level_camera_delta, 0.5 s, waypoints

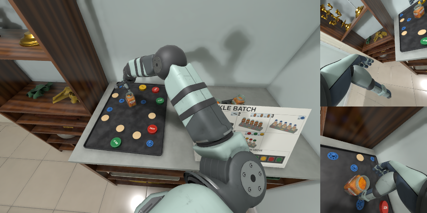R -198 501 572, 0 100 -1, -54 1 84, 71, tips 13 -2 105, 18 81 106, 3 81 106, -11 81 102. L -382 318 33, 0 100 0, 62 0 -78, 81, tips 13 10 103, 18 -89 104, 3 -89 105, -11 -90 102. Base. Head -39 49. Camera 639, 0 75 66, 100 0 0

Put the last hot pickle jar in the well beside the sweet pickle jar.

R499574501501501500502t500499500i500501500m500501500r500501500 L500500500 B500500500 E500500
